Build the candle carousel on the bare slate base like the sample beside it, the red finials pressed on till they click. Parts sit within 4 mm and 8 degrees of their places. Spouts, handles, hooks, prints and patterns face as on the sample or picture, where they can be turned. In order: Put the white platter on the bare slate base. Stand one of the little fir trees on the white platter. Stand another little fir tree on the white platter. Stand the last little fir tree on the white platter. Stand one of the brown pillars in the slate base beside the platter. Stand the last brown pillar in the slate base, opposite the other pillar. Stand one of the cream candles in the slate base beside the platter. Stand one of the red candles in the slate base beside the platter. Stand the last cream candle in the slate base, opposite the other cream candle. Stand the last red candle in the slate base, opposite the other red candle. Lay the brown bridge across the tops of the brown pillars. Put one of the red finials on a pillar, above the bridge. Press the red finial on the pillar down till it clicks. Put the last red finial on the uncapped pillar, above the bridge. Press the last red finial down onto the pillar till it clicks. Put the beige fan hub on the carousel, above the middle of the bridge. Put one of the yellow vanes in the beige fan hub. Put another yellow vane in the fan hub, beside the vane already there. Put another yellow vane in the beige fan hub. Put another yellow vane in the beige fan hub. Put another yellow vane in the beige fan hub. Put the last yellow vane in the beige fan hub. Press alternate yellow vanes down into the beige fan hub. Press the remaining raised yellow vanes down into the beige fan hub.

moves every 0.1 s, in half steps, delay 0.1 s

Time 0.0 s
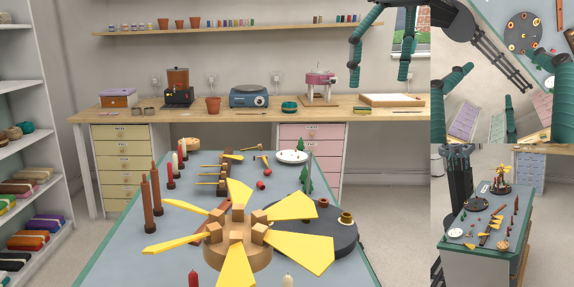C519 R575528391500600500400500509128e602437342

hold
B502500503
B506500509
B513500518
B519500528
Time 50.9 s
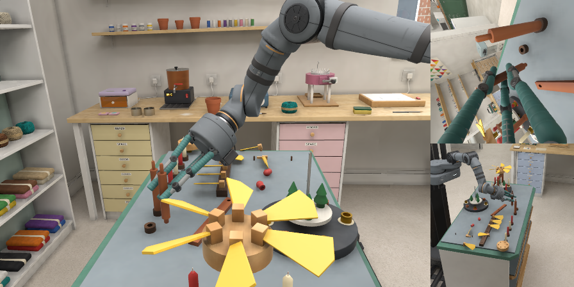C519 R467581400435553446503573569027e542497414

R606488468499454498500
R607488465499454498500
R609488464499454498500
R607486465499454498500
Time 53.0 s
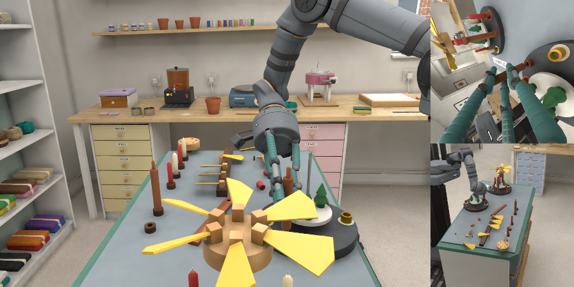C519 R526578382497553415451573548027e548488421

R500512500
R500512500
R500514500
R500516500
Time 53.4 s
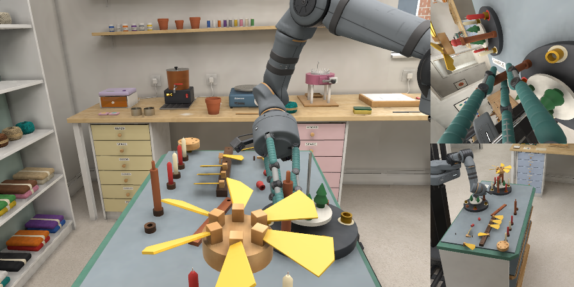C519 R526580382497553415451573548027e547490422

R500518500
R500520500
hold
hold
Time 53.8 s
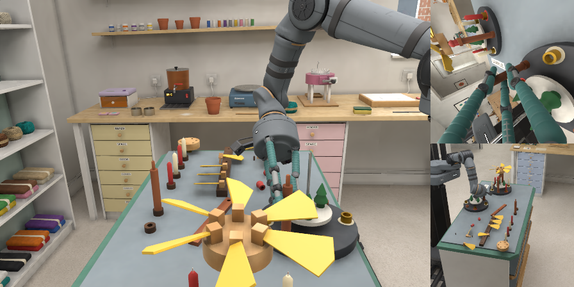C519 R526582383497553415452574547027e547492423

R500512500
R500514500
R500518500
hold
R500520500
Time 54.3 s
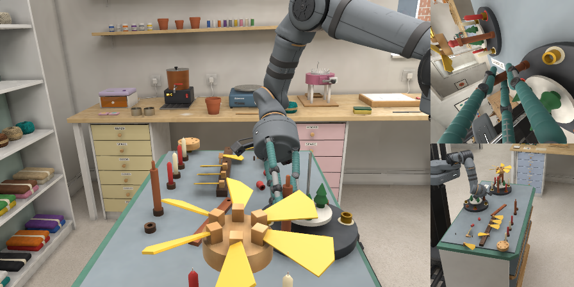C519 R526582383496552415452574547027e547492423

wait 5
R500522500
hold
R500524500
hold
R500526500
hold
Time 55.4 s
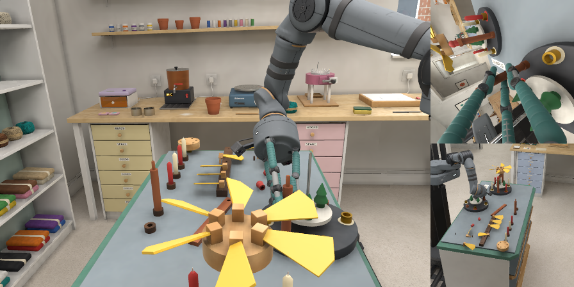C519 R526582383496552415452574547027e547493424

hold
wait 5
R500514500504498500519
R501502502
R501486518
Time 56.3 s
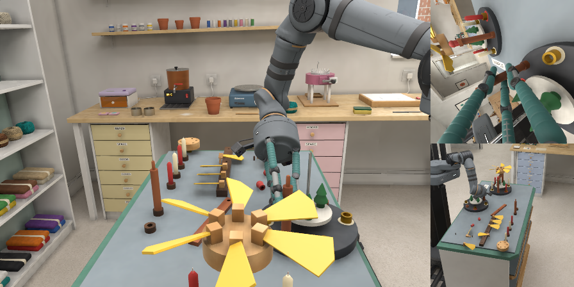C519 R526582383496552415451574547029e547493424

R503472537
R501472548
R490478546500504500500
R472488540500512500500
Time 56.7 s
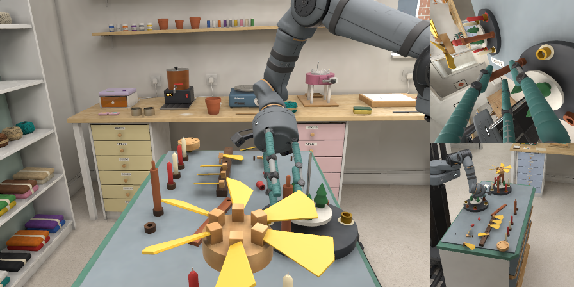C519 R526577391496554416452573548046e549489427

R457496537500520500500
R435502543500530500500
R418506553500538500500
R411506557500540500500
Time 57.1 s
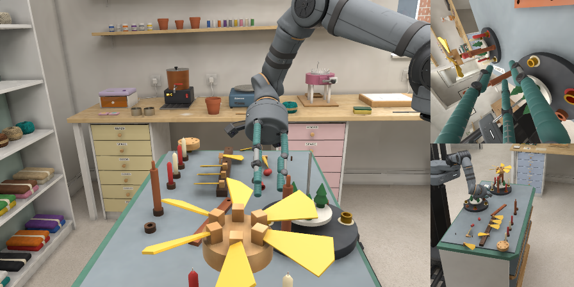C519 R517576398485554417459573555046e550491430

R409506558500542500500
R407506559502544499500
R407506559503544501500
R406504560503544501500
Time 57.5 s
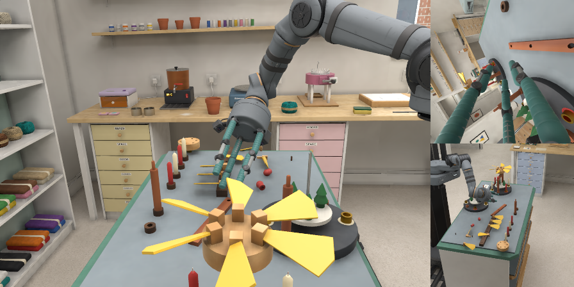C519 R495578412459554427481574565046e549496433

R407506559503544501500e494520485
R413506558503542501500
R421504551501538502500
R436504540501530502500
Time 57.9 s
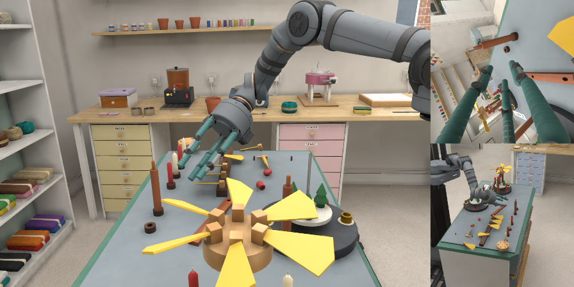C519 R476579425439555442501573568046e547501431

R454506525502522499500
R466510506502514499500
R475514494
R484512493
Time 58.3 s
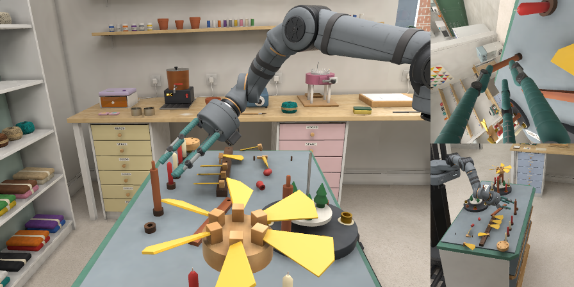C519 R467580429432555451510573568046e545502430

hold
hold
hold
hold
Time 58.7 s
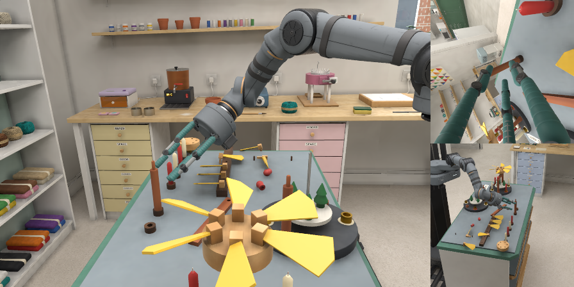C519 R465581428432555451510573568046e544504429

hold
R489508493499500503500
R477516485499502503500
R469522479499502503500
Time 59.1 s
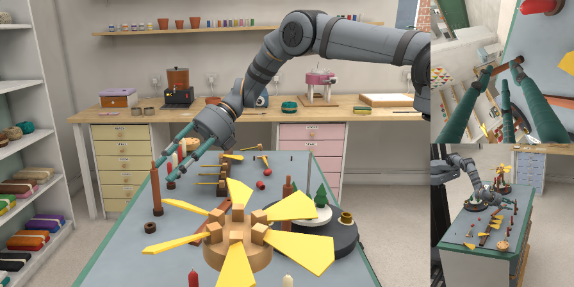C519 R463582427431554451510573568046e544504429

R468524477
R470522481
R477518485
R489510493
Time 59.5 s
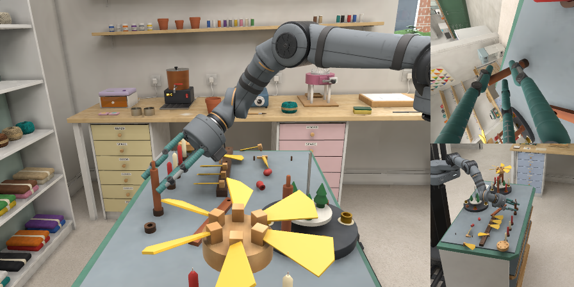C519 R456588422431553452510573567046e539510426

R496504498
hold
R500500500
R500500500500500500460
R500500500500500500460
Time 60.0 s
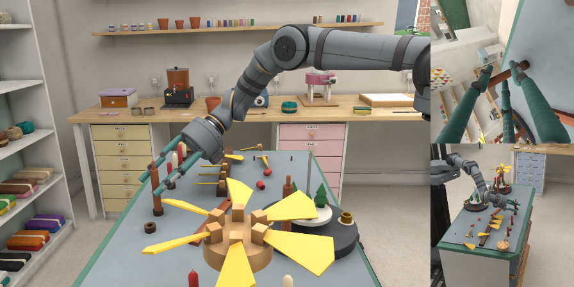C519 R456588422430553452510573567046e539511425

R500500500500500500460
R500500500500500500460
R500500500500500500465
hold
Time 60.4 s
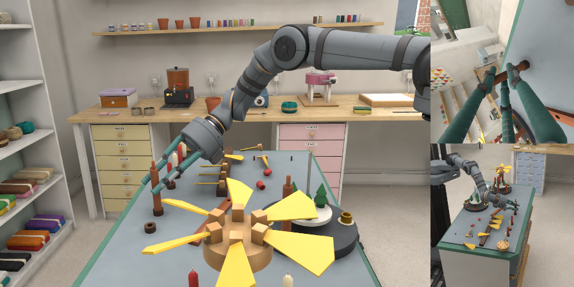C519 R456588422430553452510573567029e539511425

hold
hold
R500498500
R500482500
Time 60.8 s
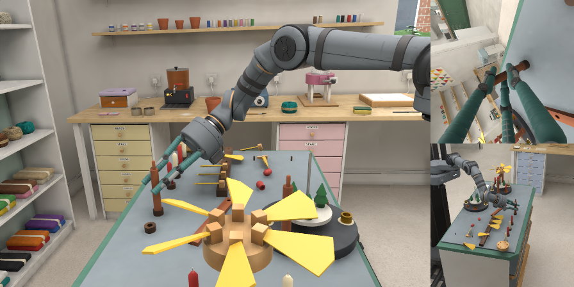C519 R456588422430553452510573567027e539511425

R503468498
R512470497500498500500
R527482498502494499500
R553488499505490497500
